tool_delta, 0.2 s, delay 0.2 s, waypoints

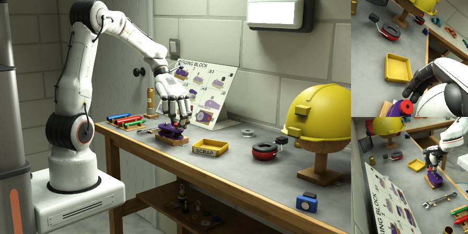R 6 447 1560, 1 100 1, 50 0 -86, 39, tips 21 36 176, 34 97 178, 9 96 178, -14 57 94, -31 56 85. Base. Camera 533, 0 26 96, 100 1 0

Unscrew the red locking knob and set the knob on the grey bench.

R501500502499498597499t500500500m500500500r500501500l500500499 B501500500
